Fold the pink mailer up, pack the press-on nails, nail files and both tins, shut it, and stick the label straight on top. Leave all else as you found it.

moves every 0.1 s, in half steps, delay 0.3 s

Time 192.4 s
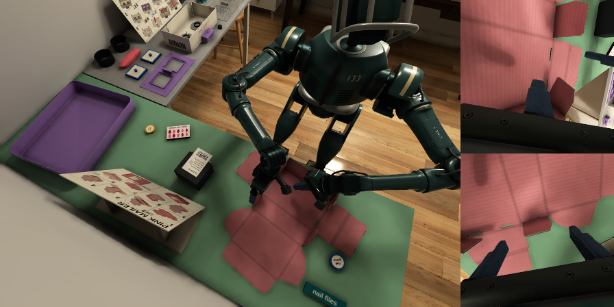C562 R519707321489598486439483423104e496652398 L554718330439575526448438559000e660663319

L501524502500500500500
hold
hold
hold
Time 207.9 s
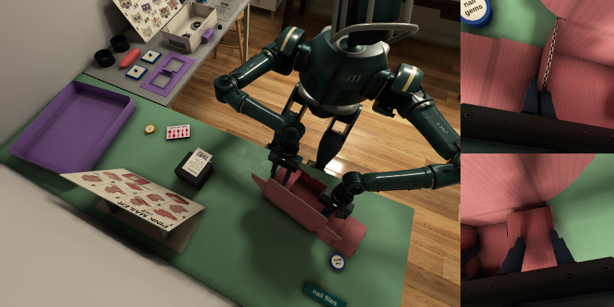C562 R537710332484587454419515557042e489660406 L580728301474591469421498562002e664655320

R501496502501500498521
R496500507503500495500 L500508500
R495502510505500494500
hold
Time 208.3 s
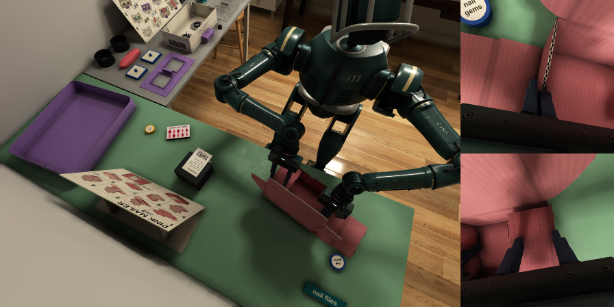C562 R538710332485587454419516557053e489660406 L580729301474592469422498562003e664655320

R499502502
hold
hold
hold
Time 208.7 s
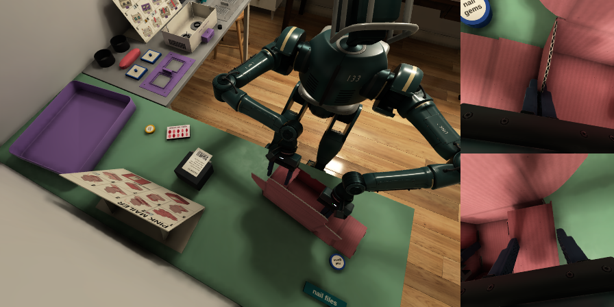C562 R537710334487589456420517557064e487661407 L580729301474592470422499562003e664655320

hold
hold
R502502499
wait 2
R503516497499498496497
R507530494496498495492
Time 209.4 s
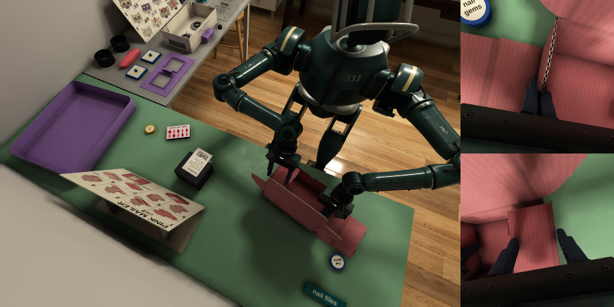C562 R537710334487589456420517557064e487661407 L580729301474592470422498562003e664655320

R508534493
R508530493501500502494
R505526496506502507500
R504526499508504506500
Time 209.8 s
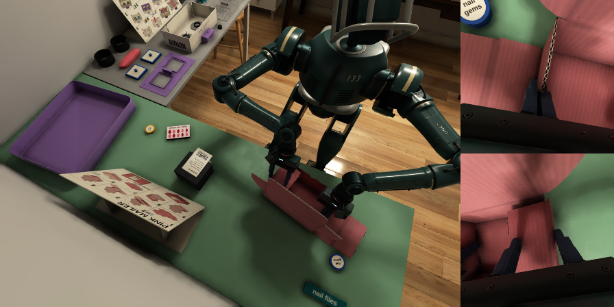C562 R538714333489588454420520556057e487663408 L580729301474592470422499562003e664655320

R506520498506504505500
hold
R503508497
hold
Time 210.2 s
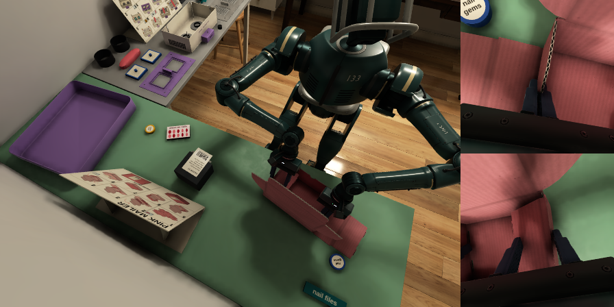C562 R538718333484589458420514559052e490664405 L580729301475592470422499562003e664655320

R503508497499500498494
R504512499502502501500
R502518499506504507490
R504520499508502506500
R502520501505502503500
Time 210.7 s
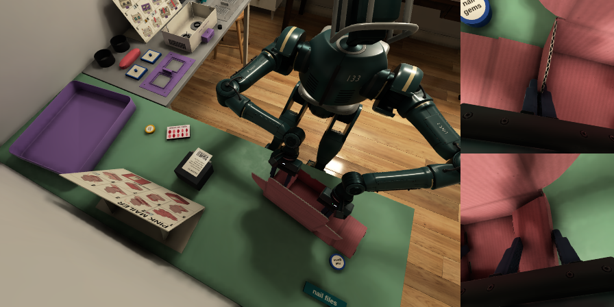C562 R538718333483589458421513559052e490664404 L580729301475592470422499562003e664655320

R502516501502502501500
hold
hold
hold
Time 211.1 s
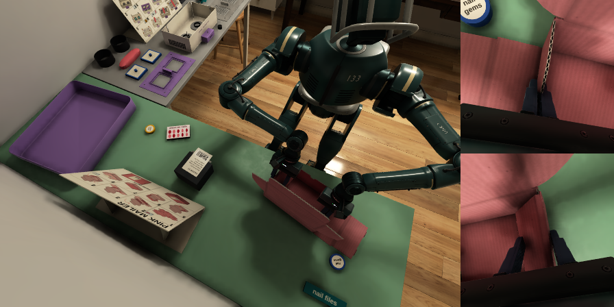C562 R538721334477590463422506562043e493665401 L580729301475592470422499562003e664655320

R497516503501502504492
R493528506501504510500
R493528506500504508492
R497522503501502502495
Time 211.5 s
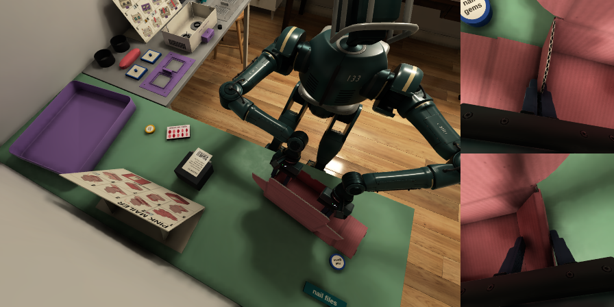C562 R538722334477590463422505562043e493665401 L580729301475592470422499562003e664655320

R493512504
R490506507502500499490
R488498508500500500487
R491494505
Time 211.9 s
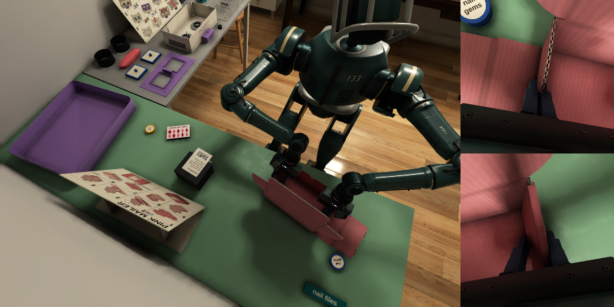C562 R537726335471589464423501564031e494667400 L580729301475592470422499562003e664655320

hold
hold
R498498501501500502490
R498498501501500502490
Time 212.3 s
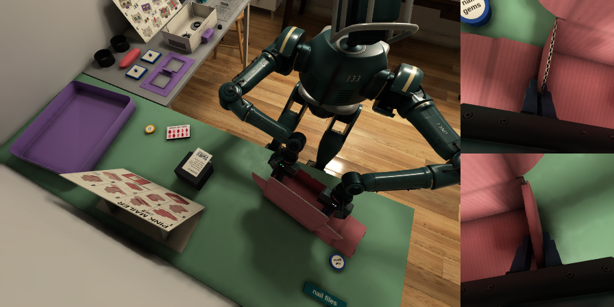C562 R536726337472589464423502564020e492667402 L580729301475592470421498562003e664655320

R500500500500500500492
R501500498500500500494
R503498497500500500495
R503496497500498500495
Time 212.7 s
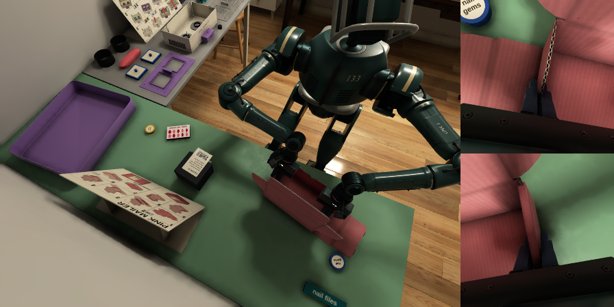C562 R535726337472589464423502564013e492667402 L580729301475592470422498562003e664655320

hold
R504498499499500498500
hold
R504498499499500498508
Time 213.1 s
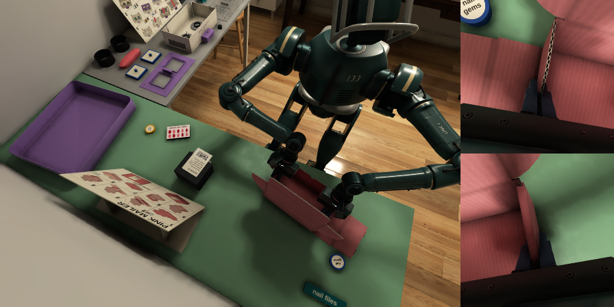C562 R535726337471589465423500564009e492666402 L580729301475592470421498562003e664655320

hold
R504502499e500496500
R504518499e502506499
R504532499e502512499
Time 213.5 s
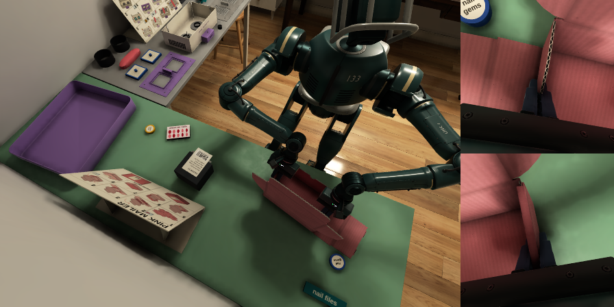C562 R535726337471589465423500564009e492666402 L580729301475592470422498562003e664655320

R504532499499500498500
R502528499498500501510
R501526498496500501503
hold
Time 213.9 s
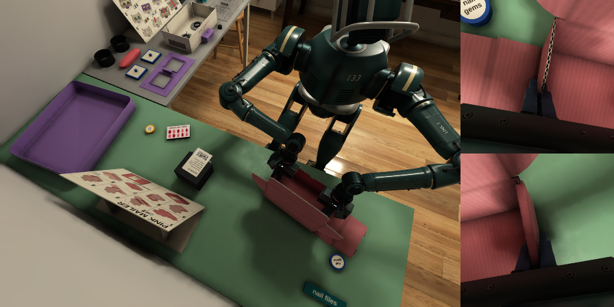C562 R535728337472589465423501564010e493666402 L580729301475592470421499562003e664654320

hold
hold
hold
hold
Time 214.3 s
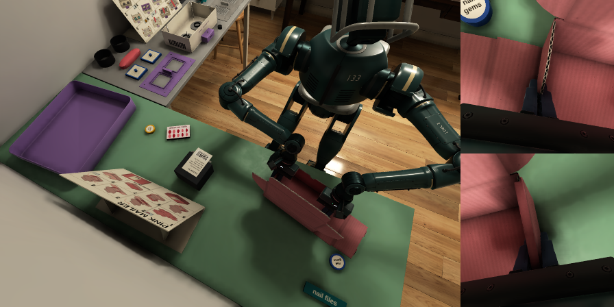C562 R536728337474590466423502564013e492667402 L580729301475592470421499562003e664655320

hold
hold
hold
hold
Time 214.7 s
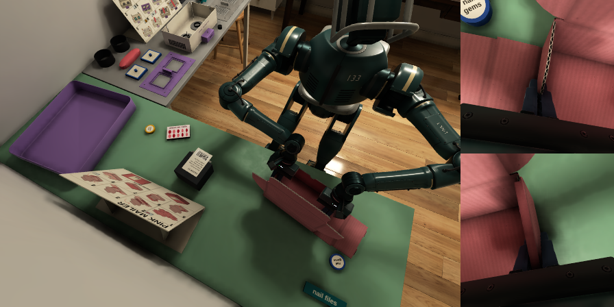C562 R536728337474590466423502564013e492667402 L580729301475592470421499562003e664655320

hold
hold
R498524499 L498504499497500503490
R498526499
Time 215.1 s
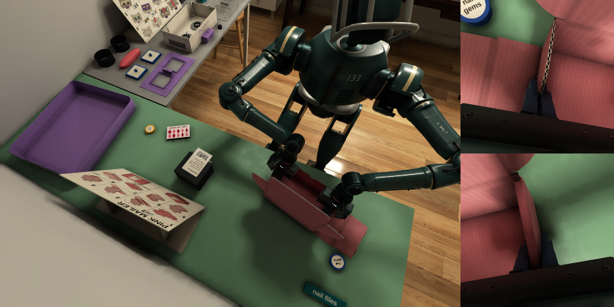C562 R536728337474590466423502564013e492667402 L580729301475592470421499562003e664655320

hold
hold
R497514497
R497502497
R499500496
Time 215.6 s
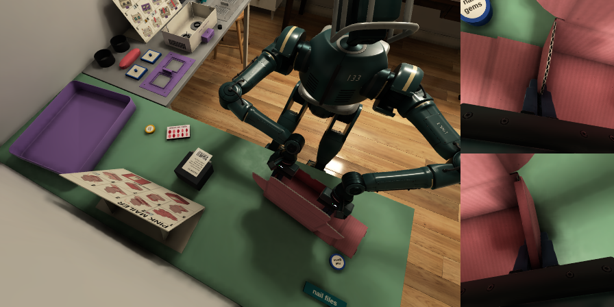C562 R536728337474590466423502564013e492667402 L580729301475592470421498562002e664655320

R499502496495500506495 L498504499496500501523
hold
hold
L499504498
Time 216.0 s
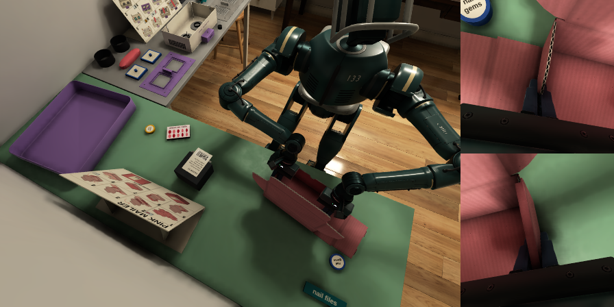C562 R535728337473590465423502564013e492667402 L580729301475592470421498562002e664655320

hold
hold
L502494501
L518442520
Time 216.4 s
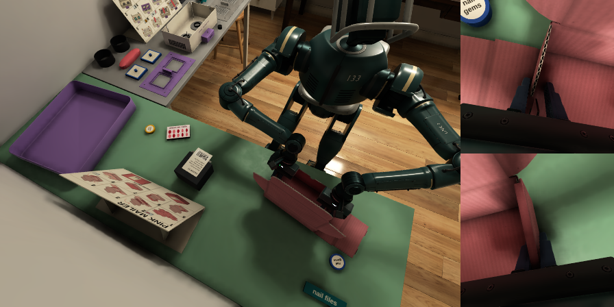C562 R535728337473590466423501564010e493666402 L580729301475592470421499562025e664655320

L532392532499500502500
R499504498 L539410511505506509500
L541458477513510517500
L555478448522516525500
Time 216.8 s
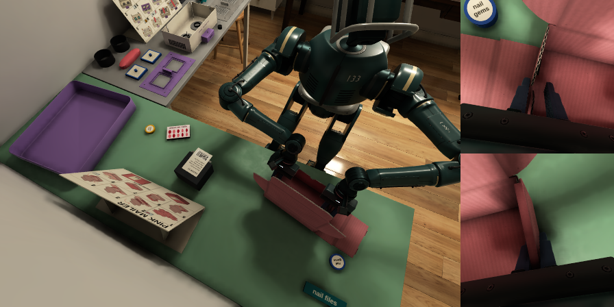C562 R535728337473590466423501564010e493666402 L583720304474592469421499562025e667653321

L567478436526522532474
L571484429528522538500
L566498428528522538500
L560520430525522536500
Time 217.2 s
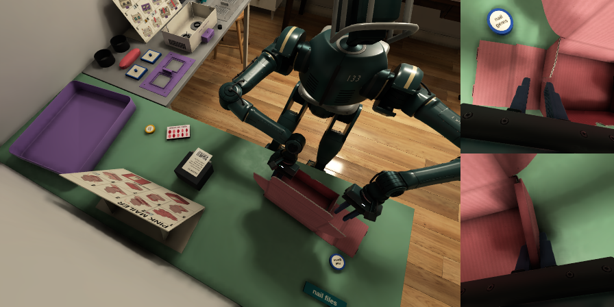C562 R536728337473590465423501564010e493666402 L593710297459589483429480568025e684652328

L551538433525522534500e475524480
L539538442519518530500
L530528454513512523500
L517516474508506512500
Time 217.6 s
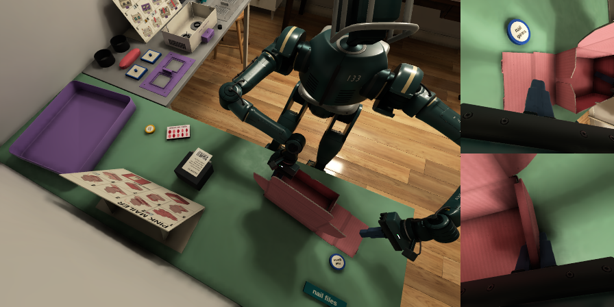C562 R536728337473590465423501564010e493666402 L608711282434575508450449570000e692658333

hold
hold
R498504499493502498500 L504520501
R498504499489502493500 L509540502
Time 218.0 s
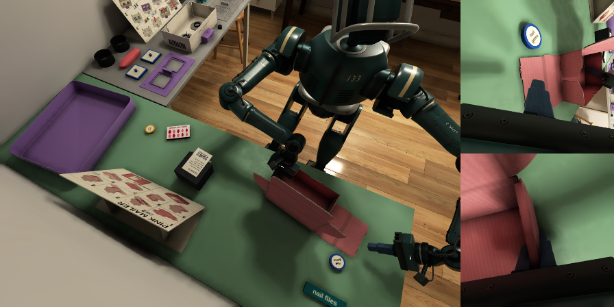C562 R536728337473590465423501564010e493666402 L613716273425563520464436568000e684663328

R498504499489502491500 L507548504500498500500
R498504501489502491500 L504542505
L486526517
L464506527
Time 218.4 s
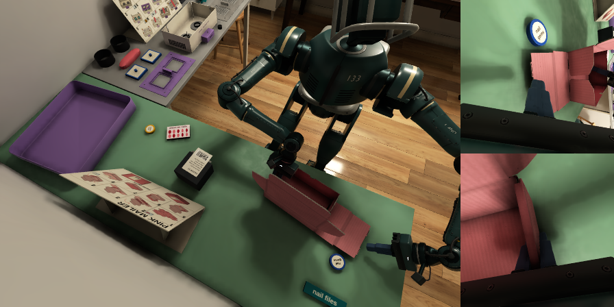C562 R535728337476589462423506564010e491667403 L614721274425564520464437568000e683665328

R499504498499500504500 L463488522
R499506498502500508500 L472472510500500500516
R501506498505500509500 L473454508
R501504498503498510500 L467440514500500500534
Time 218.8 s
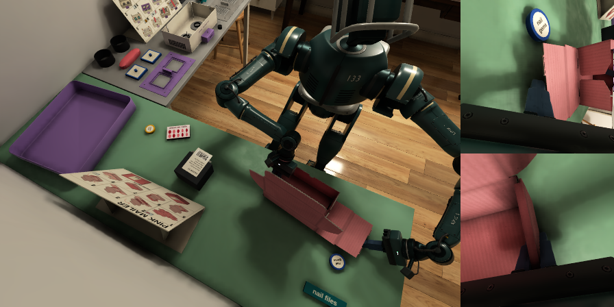C562 R535728337479589460424511564010e489668406 L610725278425564519463437568000e684667329

R501504496500498508500 L450432529499498498500
R501504496500498506500 L433434543497498497535e504468501
L420454553496498495500e496472495
R501504498e500504500 L417480556494496495527e487480491
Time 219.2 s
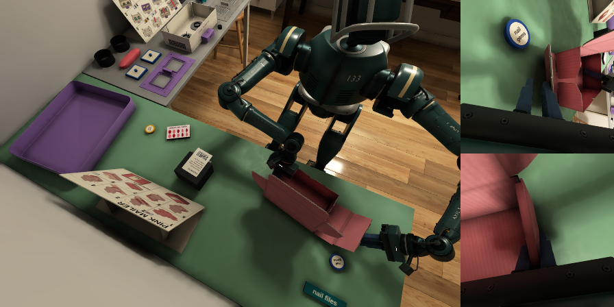C562 R535728337473590464424503565010e492667403 L604715280425564518463437568020e685663329

Re500504500 L424506554493494492500
L433522549490492486511
L449532540483488478500
L462534532477484471492
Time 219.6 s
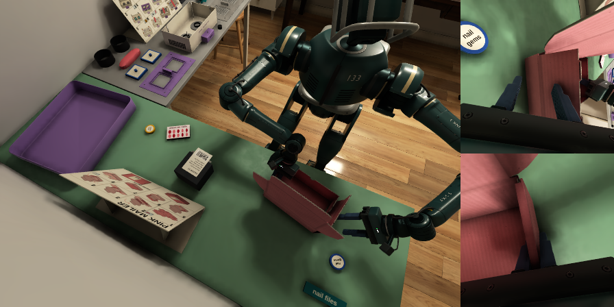C562 R535728337472590466423501564010e493667402 L587707292428567515458441569056e685658328

L474536526470478463500
R501504498 L489538518467474458481
L502536506467474460500
L507534502473478464500
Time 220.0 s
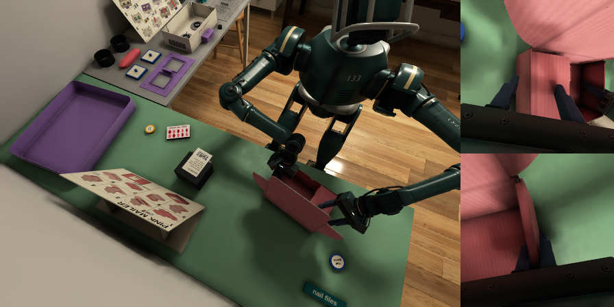C562 R535728337472590466423501564010e493667402 L576713301441580497442459570056e678652325

L507526502483486478500
hold
hold
hold
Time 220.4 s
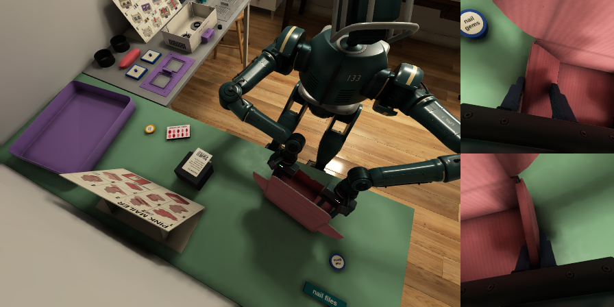C562 R535728337472590465423501564010e493667402 L576719302467589469423494564043e664643322

L507518496497498497493
L510530493491494497500
L509532495493496498496
L507524496499498498494
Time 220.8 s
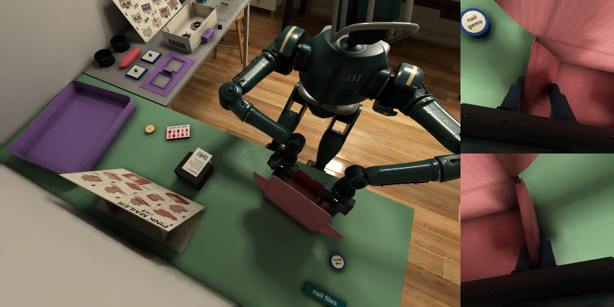C562 R535728337472590465423501564010e493667402 L577721302469589467423496563041e662643321

L510514493
L512508490501500498490
L513500488499498498488
L513498488
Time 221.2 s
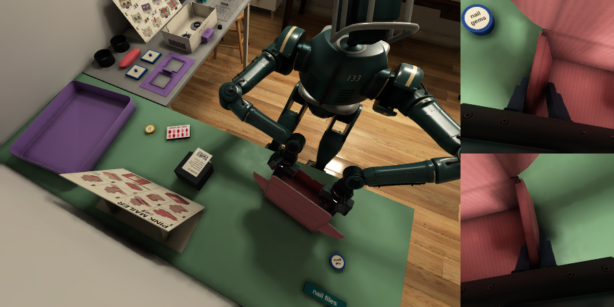C562 R535728337472590465423501564010e493667402 L578725301471588463421500562030e661645321

hold
L508502491
L508502491497500497490
L508502491499500496490
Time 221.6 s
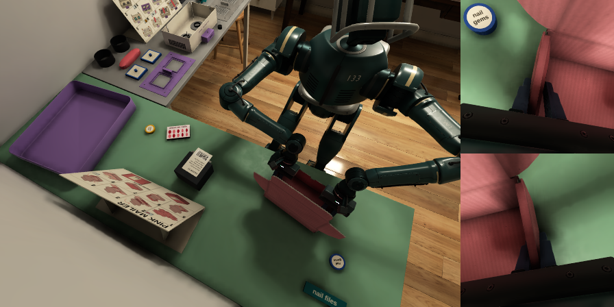C562 R536728336473590465423501564010e493667402 L579725301470588464421498562022e663645321

L505502494498498494491
L503502495496498495492
L501502498497500497494
L501502498499500496495
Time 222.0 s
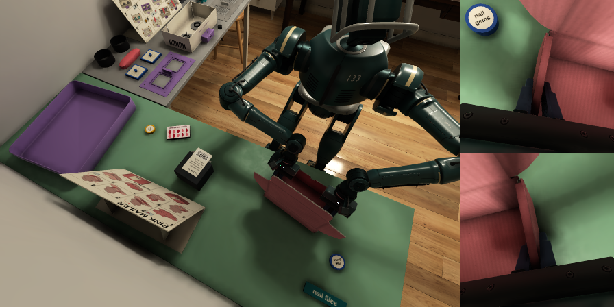C562 R536728337472590465423501564010e493667402 L580725300470588464421498562013e664645321

L501502498499500496495
hold
L500504500499498498508
hold
L499506498
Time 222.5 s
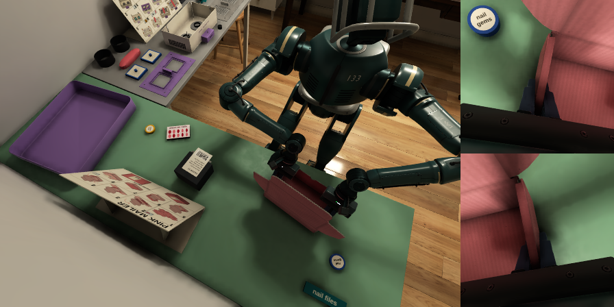C562 R536728337472590465423501564010e493667402 L580725300470588464421499562009e664645321

L499520498
L500536500499500498500
L502536499
L502528499499500496510
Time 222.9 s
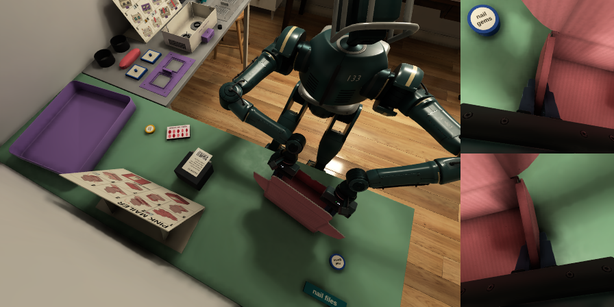C562 R536728337472590465423501564010e493667402 L580725300470588464421499561010e664645321

L501526498496500499503
hold
hold
hold
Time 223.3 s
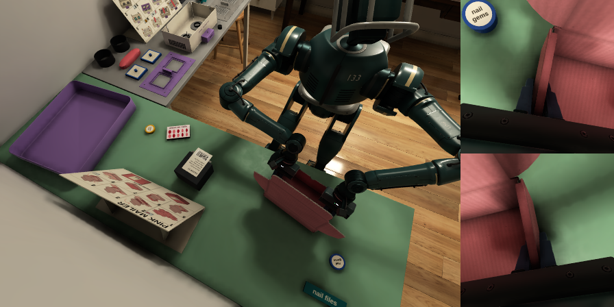C562 R536728337472590465423501564010e493667402 L580727300472590466422499562016e663646321

hold
L499508496
L499498496
L497498497
L498500499
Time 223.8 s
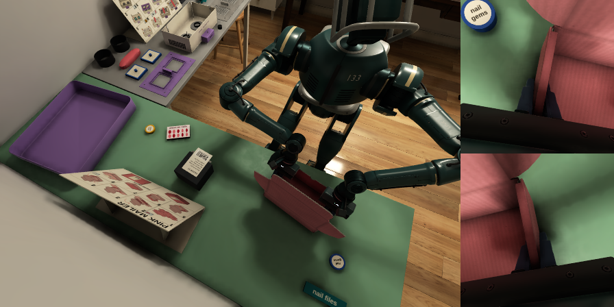C562 R536728337472590465423501564010e493667402 L580727300472590466422500562013e662646321

hold
hold
hold
L499504498498498501495
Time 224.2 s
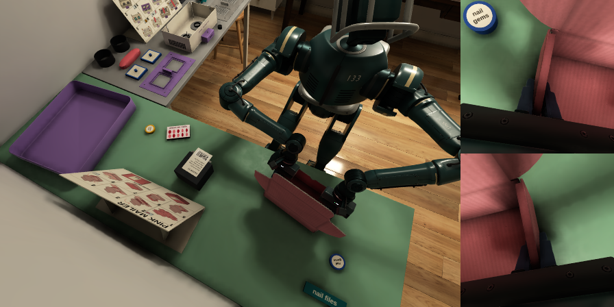C562 R536728337472590465423501564010e493667402 L580727300472589464422500562013e663646321

hold
hold
hold
hold
R493504496 L494504500498498501500
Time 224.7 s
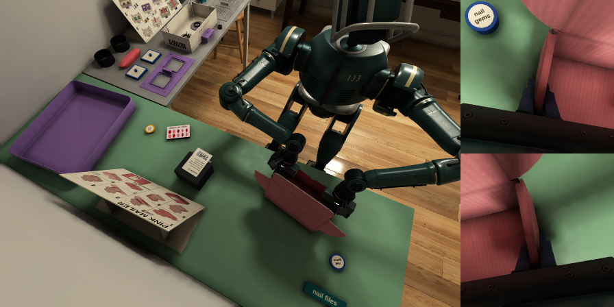C562 R536728337472590465423501564010e493667402 L581727300472589464421500562010e663646321

R486504494496498501500 L490504501498496501500
R474504489496494501500 L482502501496494499500
R465504487496492501500 L473502502496492499500
R458506485496492501500 L467504501496490501500
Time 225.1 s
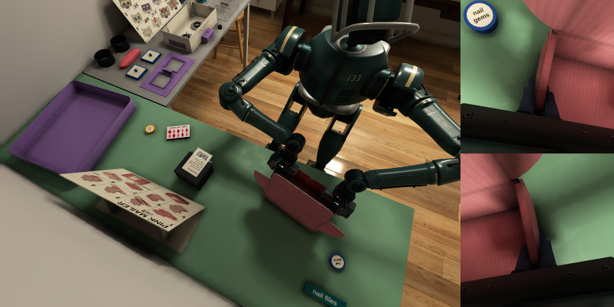C562 R535728337472590465423501564010e492667402 L580727300471589464421499561009e663647321

R456506484496490501500 L466504504496490501500
R458506485496490501500 L468504503498490499500
R462506486496492501500 L470504503498492499500
R473506487496494501500 L477502501496494501500e466498498
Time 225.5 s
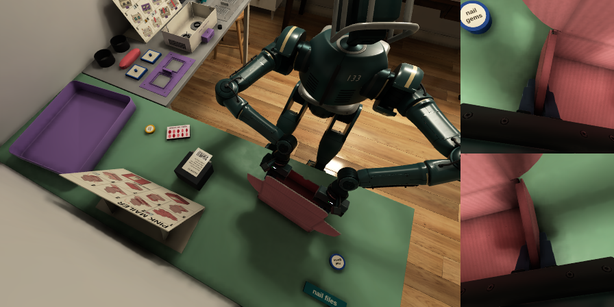C562 R527728335474589463419501559010e489666406 L575727301474589462417499556009e657647320

R483506491496496501521 L484502501496496501520
R489506493
L494504502498498499500
L498504499498498499500
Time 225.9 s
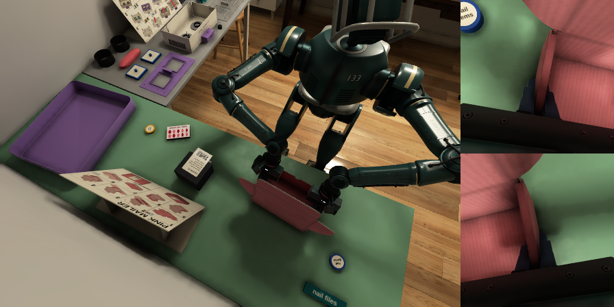C562 R521728333476589462416501554010e486665410 L570727301476589461414499552009e651647319

L499504498
hold
hold
hold
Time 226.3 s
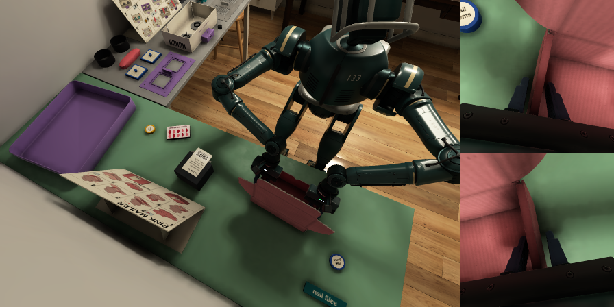C562 R520728332477589461416501554031e485665410 L569727302477589460414500551029e649646319

R496484501 L500484500
R497458503 L502460501
R500418508 L506426505
R499398519500502500540e489444514 L511408507e515478508
R479414533501510498540 L527414500500498500500e541458517
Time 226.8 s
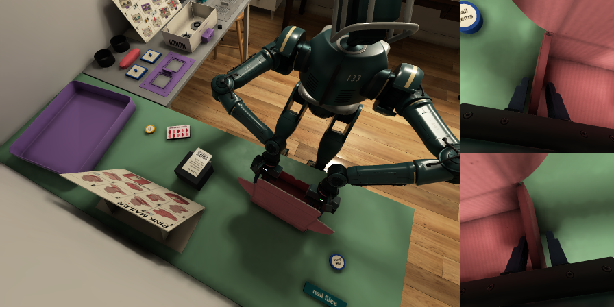C562 R520725333477589461416501554031e485665410 L569724302477589460414500551029e649646319

R450446550503518495540 L551440489502498499540
R421476565505526494540 L576468473503498497540
R404494570507532494540e461494580 L592492458503498497540
R397506574506534492540e466496587 L595506449504500499540
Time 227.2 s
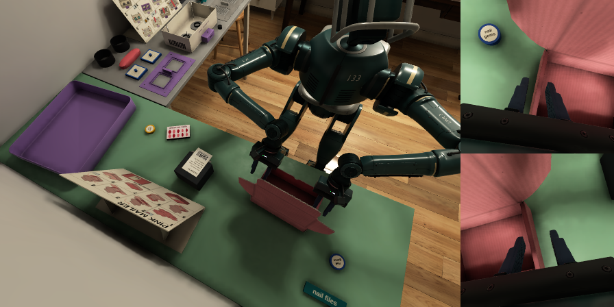C562 R517707338476589463419502558047e482655414 L574707302476588460414500551029e656638321

R395504575506534492534 L583508442505500496538
R396504577506534492500 L546514430505498496500
R398506576506534492500 L505524419505496496500e473504485
R397506574507536494500 L476530411505496496500e438498473
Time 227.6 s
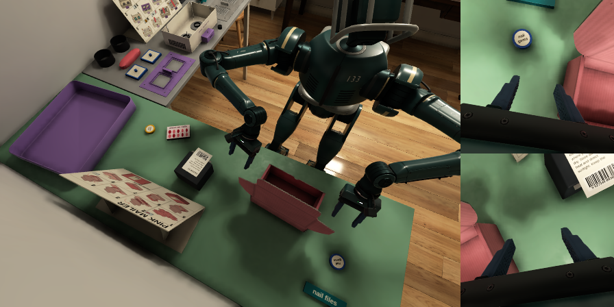C562 R496705354473592472435504576083e474654432 L593705293478590462414500550063e674640326

R397504574507536494500 L462530413505498496500
R397504574506534492500 L465524431503500497500
R398504576506534492500 L474516454501498498500
R399504576507532494500 L485506479
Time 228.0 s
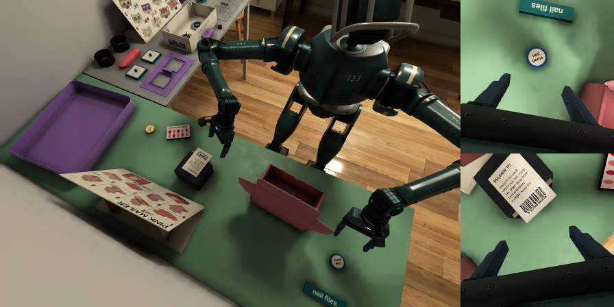C562 R474706372472595483457503590104e471655451 L593710275481592466413500549088e671642324

R401508573505530494500
R406522570503522495500
R411538564501512498500 L500500500
R429538550502506499500
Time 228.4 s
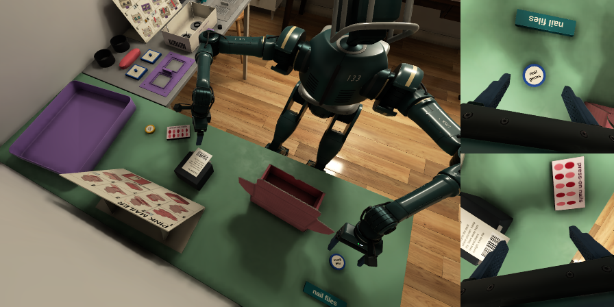C562 R451707389475597494481501598104e471657465 L588713266483593467412500548088e660644320

R454528535501502502500
R480514516
hold
R499500498
